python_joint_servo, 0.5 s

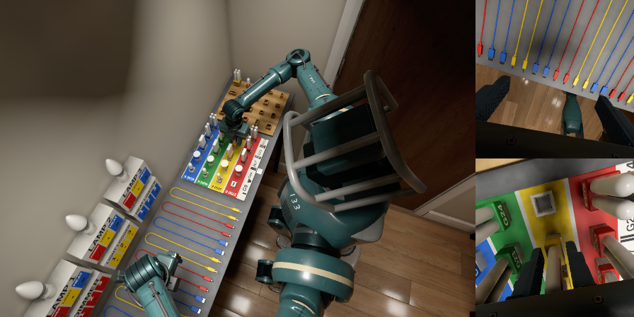R joints 77 65 -91 119 79 -81 151, 385 -273 55, 1 0 -100, -99 11 -1, 30. L joints -26 125 29 114 118 -76 37, 394 314 234, 0 0 -100, 0 -100 0, 110. Torso joints 419. Base. Camera 169 322 1045, 16 -46 -87, -96 -27 -4
right.servo_j([1.352, 1.137, -1.594, 2.069, 1.377, -1.419, 2.629])
right.gripper.move(0.030)
left.servo_j([-0.460, 2.188, 0.507, 1.983, 2.066, -1.329, 0.645])
left.gripper.move(0.110)
torso.move(0.419)
base.move(0.000, 0.000, 0.000)

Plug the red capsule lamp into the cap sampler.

right.servo_j([1.398, 1.157, -1.554, 2.086, 1.438, -1.482, 2.614])
left.servo_j([-0.461, 2.188, 0.506, 1.984, 2.065, -1.329, 0.646])
